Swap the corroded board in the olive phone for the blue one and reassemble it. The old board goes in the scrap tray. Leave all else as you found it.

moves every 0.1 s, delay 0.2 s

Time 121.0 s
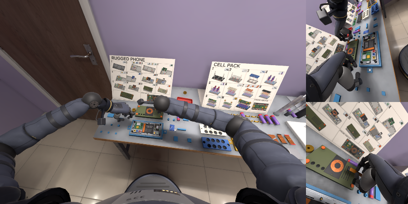C550 R512637350502600502515497599000t517535606i519556608m506544564r490542557l478541552e584597298 L460635331500600500408500461008t517469607i518437608m507456574r490460566l478461559e377588272 E500550

R535503457499501499500
R534505456e536495471
R533507456499501500500e535493469
R531510457t501504499i500497499r500501500e532492467
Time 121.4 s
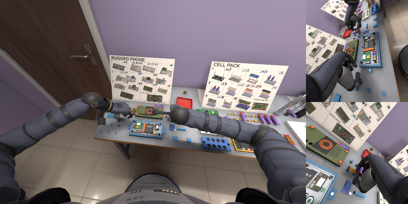C550 R529638334503600502517497599000t517535606i519556608m506544564r490542557l478541552e601597287 L460635332500600500408500461008t517469607i518437608m507456574r490460566l478461559e377588272 E500550

R528512460499501499500
R522513468
R515514476
R508513484500501500500
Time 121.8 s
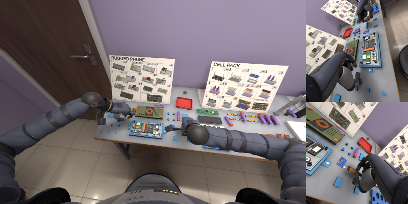C550 R542642316503600501518498598000t518536606i519556608m506544564r490542557l478541552e615594273 L460634332500600500408500461008t517469607i518437608m507456574r490460566l478461559e377588272 E500550

R505511489
R502509494
R501508498t501502499i500497499
Rt500501500i500499500
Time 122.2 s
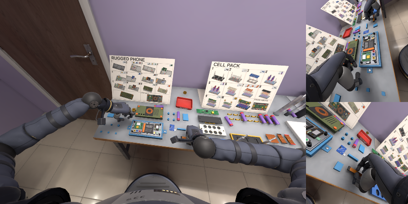C550 R546646308504600501519498598000t518536606i519556608m506544564r490542557l478541552e619593266 L460635332500600500408500461008t517469607i518437608m507456574r490460566l478461559e377588272 E500550

Rt500499500i500501500
Rt500498500i500503500
R500500500t500496500i499504500
Rt500495500i499505499
